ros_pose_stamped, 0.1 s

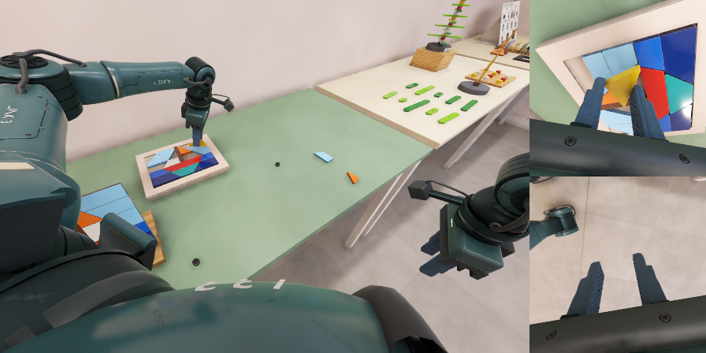R 381 -160 81, 0 0 -100, 100 -4 0, 35. L 475 491 73, -12 23 -97, -87 -49 -1, 29. Base. Head 29 46. Camera 100 38 460, 61 33 -72, 48 -88 0
right_pose: {position: {x: 0.3815, y: -0.1600, z: 0.0808}, orientation: {x: -0.723, y: -0.691, z: -0.001, w: 0.001}}
right_gripper: {position: 0.0347}
left_pose: {position: {x: 0.4754, y: 0.4908, z: 0.0726}, orientation: {x: -0.855, y: 0.502, z: 0.109, w: 0.068}}
left_gripper: {position: 0.0292}
base: {forward: 0.0000, left: 0.0000, turn_left: 0.000}
head: {pan: 0.498, tilt: 0.800}

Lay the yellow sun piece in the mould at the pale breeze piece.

left_pose: {position: {x: 0.4429, y: 0.5303, z: 0.0716}, orientation: {x: -0.939, y: 0.318, z: 0.123, w: 0.040}}
left_gripper: {position: 0.0193}
base: {forward: 0.0001, left: 0.0000, turn_left: 0.000}
head: {pan: 0.496, tilt: 0.800}
